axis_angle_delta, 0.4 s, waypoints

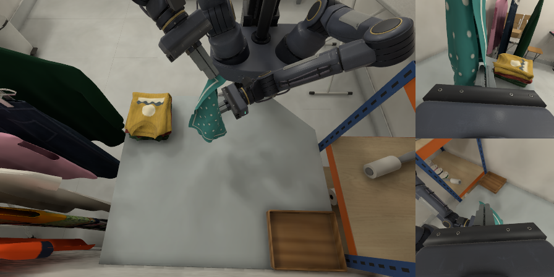R 467 -217 432, 50 62 -61, 70 -70 -13, 1. L 430 -224 190, 40 -89 -23, -91 -42 0, 2. Base. Camera 817 -208 817, -42 -3 -91, -3 100 -2

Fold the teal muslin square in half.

right position: 0.0 0.0 0.0; gripper: 0.0
left position: 0.0 0.0 0.0; rotation: -0.71 -0.70 -0.05 0.1; gripper: 0.0
base: 0.0 0.0 0.0
